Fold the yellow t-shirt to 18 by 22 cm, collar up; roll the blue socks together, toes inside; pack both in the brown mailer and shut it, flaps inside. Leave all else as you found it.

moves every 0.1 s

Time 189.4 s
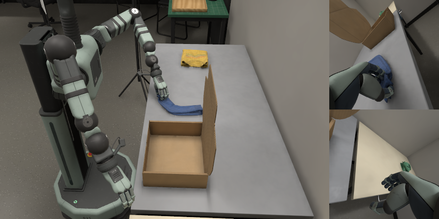C539 R467695383500600501566501425050t513508604i517570605m503571605r489571602e423594439 L495725561504600493449507585023t514474602i517439605m504437604r489437602e457643641

L499501499t500491498i500509499m500506500r500506500
L499501499i500507499m500506500r500506500
L500501499t500498500r500505500
Lt500501501r500505500
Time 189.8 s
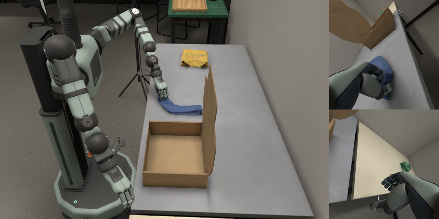C539 R467695383500600500566501425050t513508604i517570605m503571605r489571602e423594439 L496725560504600493449508585010t514468601i517446604m504444604r489445602e458643640

L500502499m500501500r500504500
Lm500501501r500503500
L500501500t500500501i500502501m500501501r500503500
L500501499t500494499i500504500m500502501
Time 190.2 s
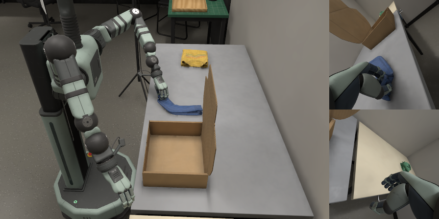C539 R467695383500600500566500425050t513508604i517570605m503571605r489571602e423594439 L496726559504600493449508585010t513469602i517448604m504446604r489448602e458643640

Lt501492498i500505499m500503500
L500502499t501491497i500506499m500504500r500503500
L500502499
L500501499t501492497i500505499r500503500
